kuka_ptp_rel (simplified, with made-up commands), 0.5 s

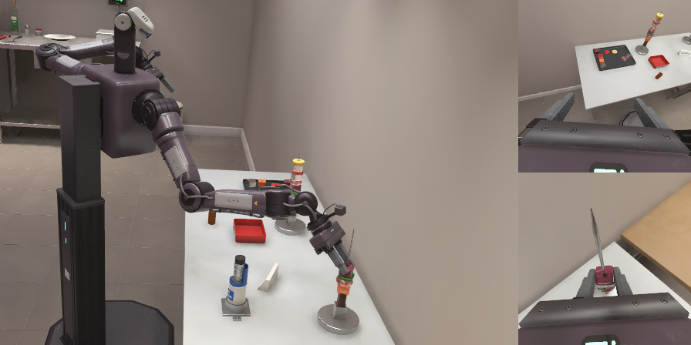R joints 0 44 67 66 -26 -58 -149, 282 -899 184, 25 -67 -70, -94 -35 1, 32. L joints 72 115 -54 130 -50 38 -99, 397 308 374, 47 -57 -67, -78 -63 0, 110. Torso joints 756. Base. Camera -775 -1714 950, 61 70 -37, 78 -62 10

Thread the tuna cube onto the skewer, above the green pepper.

R: GRIP(59.1)
